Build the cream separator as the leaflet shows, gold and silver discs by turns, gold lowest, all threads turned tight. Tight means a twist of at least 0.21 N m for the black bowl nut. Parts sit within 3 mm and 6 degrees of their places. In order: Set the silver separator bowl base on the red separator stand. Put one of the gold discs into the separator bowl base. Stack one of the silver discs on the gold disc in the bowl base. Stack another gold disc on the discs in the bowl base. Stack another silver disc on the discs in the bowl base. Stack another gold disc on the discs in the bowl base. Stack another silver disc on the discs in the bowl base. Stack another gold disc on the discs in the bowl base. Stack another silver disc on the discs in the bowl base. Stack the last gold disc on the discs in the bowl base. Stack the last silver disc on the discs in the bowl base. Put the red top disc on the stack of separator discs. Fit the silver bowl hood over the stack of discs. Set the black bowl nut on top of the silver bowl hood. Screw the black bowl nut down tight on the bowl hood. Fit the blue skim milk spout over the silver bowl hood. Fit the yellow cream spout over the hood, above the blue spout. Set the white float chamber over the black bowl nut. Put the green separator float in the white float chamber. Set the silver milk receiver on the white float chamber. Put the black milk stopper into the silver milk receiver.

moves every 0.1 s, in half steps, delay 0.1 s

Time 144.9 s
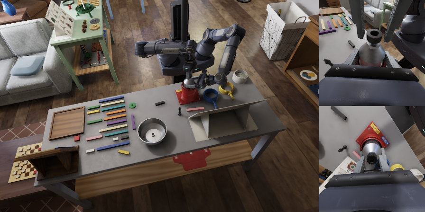C552 R531740493500600500546500589041e456691513 L530755494417542536539500592075e607688533

hold
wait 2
R501500502500502500500
R501502502500516500500
R501502502500534500500
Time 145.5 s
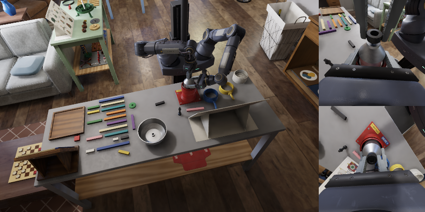C552 R531740493500600500547500588030e456691513 L530755494417542536539500592075e607688533

R501504502500566500500
R501504502500596500500e504474517
R500504503500612500500
R500504503500616500500
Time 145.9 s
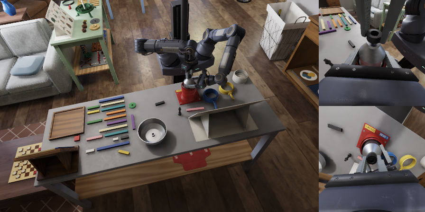C552 R531740493500600500580500560030e456686516 L530755494417542536539500592075e607688533

R500502503500614500500e509470523
R501502502500614500500
R501502502500612500500
R500502503500614500500
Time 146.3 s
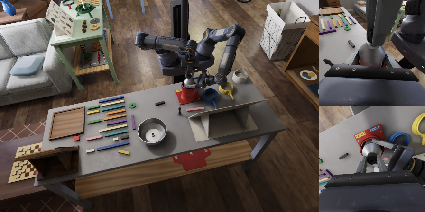C552 R531740493500600500598500482030e458680521 L530755494417542536540500592075e607688533

R498502501500614500500e511476519
R498502501500614500500
R500502503500612500500
R500502503500614500500
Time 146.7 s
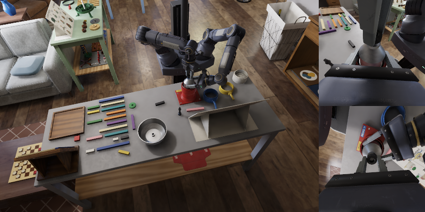C552 R531740493500600500554500416030e461673526 L530755494417542536540500592075e606688533

R500502503500612500500
R500502503500610500500e512484514
R500502503500612500500
R500502503500612500500
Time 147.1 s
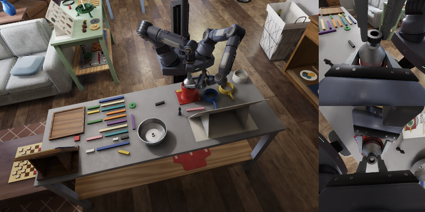C552 R531740493500600500475500403030e464668531 L530755494417542536540500592075e607688533

R500502503500612500500
R500502503500610500500
R500502503500610500500e511492512
R500502503500612500500
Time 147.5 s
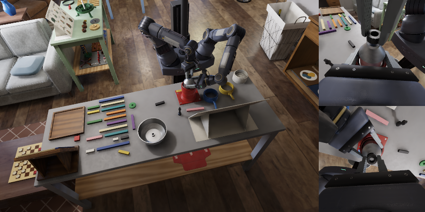C552 R531740493500600500412500452030e467665535 L530755494417542536540500592075e607688533

R500500503500612500500
R500500503500612500500
R500500503500614500500
R500500503500614500500
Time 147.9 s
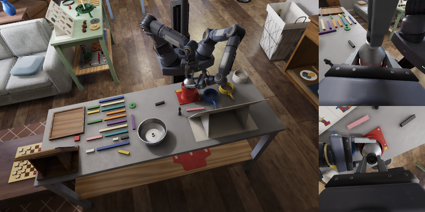C552 R531740493500600500405500531030e470662538 L530755494417542536540500592075e607688533

R500500503500610500500e510494508
R500500503500610500500
R500500503500614500500
R500500503500614500500
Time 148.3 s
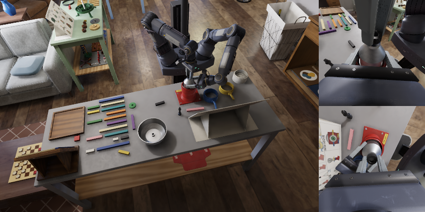C552 R531740493500600500458500591030e472661541 L530755494417542536540500592075e607688533

R501500502500614500500
R501500502500606500500
R501500502500568500500
hold
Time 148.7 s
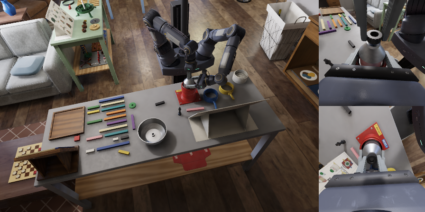C552 R531740493500600500536500593030e475659543 L530755494417542536540500592075e607688533

hold
R500500503500500500500
hold
R500500503500500500511
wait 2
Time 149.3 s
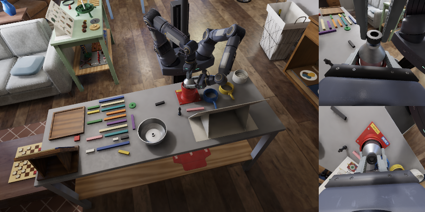C552 R531740493500600500546500589030e475658544 L530755494417542536539500592075e607688533

hold
hold
hold
R501498502500492500500
